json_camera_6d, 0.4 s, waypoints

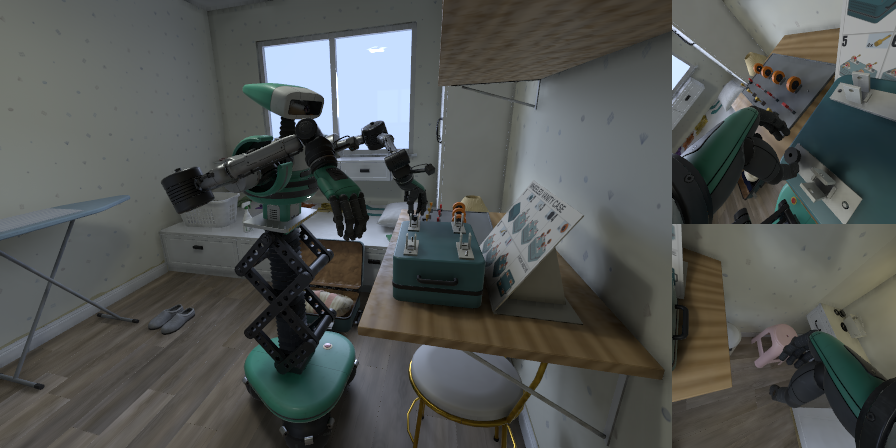R 27 12 686, 5 95 31, 57 22 -79, 42, tips 15 18 125, 21 75 125, 4 76 125, -12 76 122, -28 78 109. L 278 -36 1119, 5 95 30, -65 26 -71, 44, tips 15 -16 125, 24 -75 125, 6 -76 125, -10 -40 66, -22 -39 59. Base. Camera 1336, -4 -95 -30
{"right": {"position": [0.027, 0.012, 0.686], "rotation": [0.819, -0.216, 0.532, 0.572, 0.224, -0.789], "gripper": 0.042, "thumb": [0.015, 0.018, 0.125], "index": [0.021, 0.075, 0.125], "middle": [0.004, 0.076, 0.125], "ring": [-0.012, 0.076, 0.122], "little": [-0.028, 0.078, 0.109]}, "left": {"position": [0.278, -0.036, 1.119], "rotation": [0.757, 0.157, -0.635, -0.652, 0.259, -0.713], "gripper": 0.044, "thumb": [0.015, -0.016, 0.125], "index": [0.024, -0.075, 0.125], "middle": [0.006, -0.076, 0.125], "ring": [-0.010, -0.040, 0.066], "little": [-0.022, -0.039, 0.059]}, "base": [0.000, 0.000, 0.000]}

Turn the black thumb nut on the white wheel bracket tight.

{"right": {"position": [0.027, 0.012, 0.687], "rotation": [0.814, -0.214, 0.540, 0.579, 0.221, -0.785], "gripper": 0.042, "thumb": [0.015, 0.019, 0.124], "index": [0.021, 0.075, 0.125], "middle": [0.004, 0.076, 0.126], "ring": [-0.012, 0.076, 0.122], "little": [-0.028, 0.078, 0.109]}, "left": {"position": [0.287, -0.044, 1.142], "rotation": [0.757, 0.147, -0.637, -0.650, 0.266, -0.712], "gripper": 0.034, "thumb": [0.015, -0.020, 0.124], "index": [0.024, -0.075, 0.125], "middle": [0.006, -0.075, 0.125], "ring": [-0.010, -0.040, 0.066], "little": [-0.021, -0.038, 0.058]}, "base": [0.000, 0.000, 0.001]}
